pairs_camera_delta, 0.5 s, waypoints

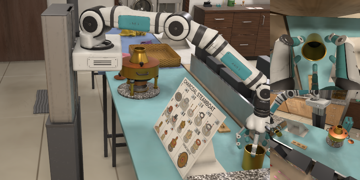R 485 230 1379, -2 91 40, -75 -29 60, 96, tips 0 -56 147, 53 -17 147, 33 46 147, -33 45 147, -53 -17 147. Base. Camera 847, 2 -92 -39

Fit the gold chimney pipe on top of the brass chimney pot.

position x=+2 y=+7 z=+5 rotation rx=-0.7 ry=+3.1 rz=+0.9 grip=-10 thumb thumb_x=+0 thumb_y=+5 thumb_z=+0 index index_x=-5 index_y=+1 index_z=+0 middle middle_x=-3 middle_y=-4 middle_z=+0 ring ring_x=+2 ring_y=-3 ring_z=+0 little little_x=+5 little_y=+2 little_z=+0 | base forward=+0 left=+0 turn_left=+0.0
